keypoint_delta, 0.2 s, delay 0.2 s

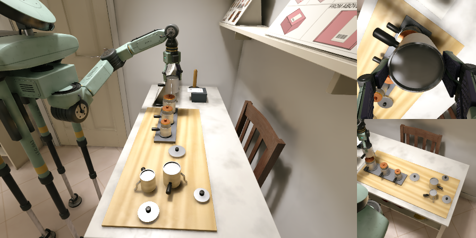R -29 336 1014, 1 100 1, 85 -1 52, 78. Base. Camera 584, 1 52 86, 100 -3 0

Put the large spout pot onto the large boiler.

R485531499506499502490501492 B500500500
